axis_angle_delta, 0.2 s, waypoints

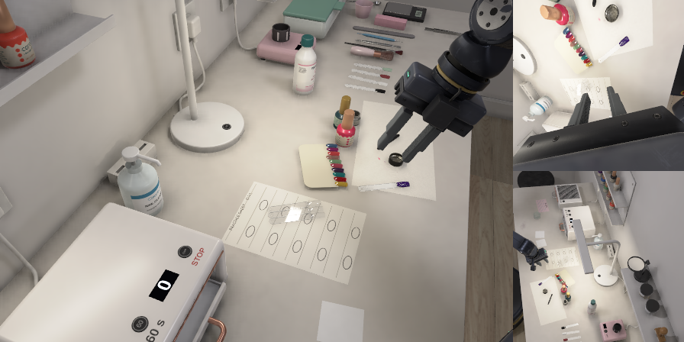R 432 162 135, 16 34 -93, -59 -72 -36, 34. Camera 81 551 551, 65 -28 -70, -40 -92 0

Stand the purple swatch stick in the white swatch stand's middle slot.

position: 1.7 -2.1 -3.3; rotation: 0.37 0.39 -0.84 37.9
